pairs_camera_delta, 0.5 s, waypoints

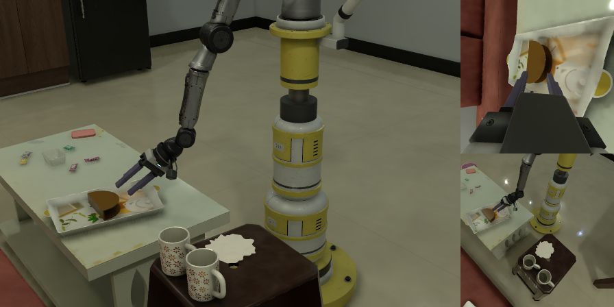R -306 99 1711, -76 62 22, 58 48 65, 40. Camera 1241, -3 -91 -42

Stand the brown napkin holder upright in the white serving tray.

position x=-40 y=+32 z=+3 rotation rx=-0.4 ry=+1.3 rz=+0.9
